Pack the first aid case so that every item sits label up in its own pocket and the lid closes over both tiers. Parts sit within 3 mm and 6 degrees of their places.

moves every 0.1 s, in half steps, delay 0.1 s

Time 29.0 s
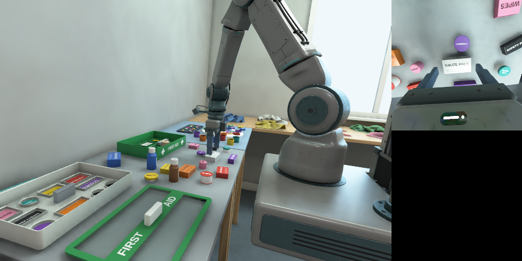C512 R520569464500600499536501593092e534435422

R501518499
hold
hold
R500500500500500500481
hold
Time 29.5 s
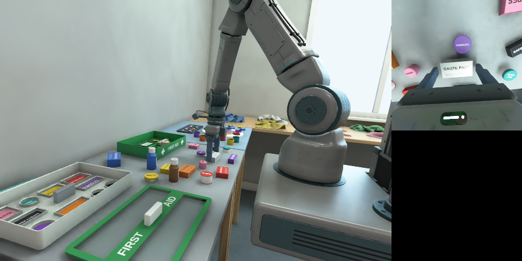C512 R521572464500600499536501593092e533436424

hold
hold
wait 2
R500484500
R497468503
R483454508
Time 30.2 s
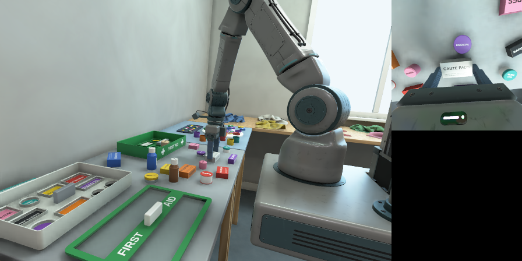C512 R521570464500600499536501593075e534434422

R463448516
R433452532e476500476
R409460544
R390474551
R388482554500502500500
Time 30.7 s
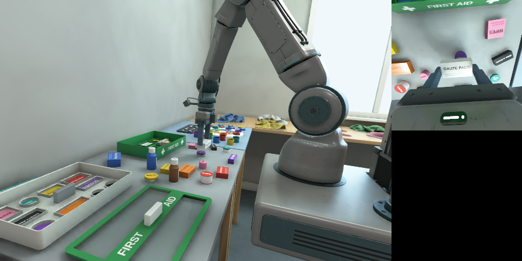C512 R505558472501600499536501593075e528436418

R386490555
R386494555
R386500555
R386502555500502500500
R386506555
